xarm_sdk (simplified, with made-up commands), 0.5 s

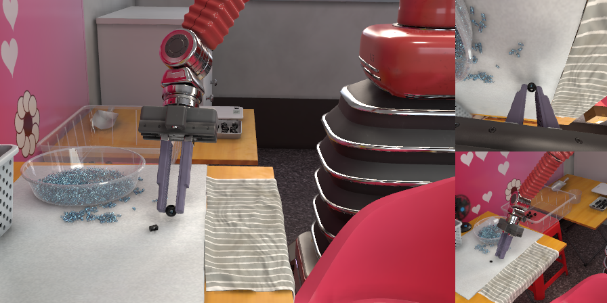R 583 542 133, 4 59 -81, -100 7 0, 18. Camera 474 1390 504, 2 -95 -31, -100 -2 1
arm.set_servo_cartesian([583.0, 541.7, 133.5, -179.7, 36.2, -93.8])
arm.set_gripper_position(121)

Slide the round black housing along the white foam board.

arm.set_servo_cartesian([567.9, 538.6, 126.4, -180.2, 36.0, -90.6])
arm.set_gripper_position(0)
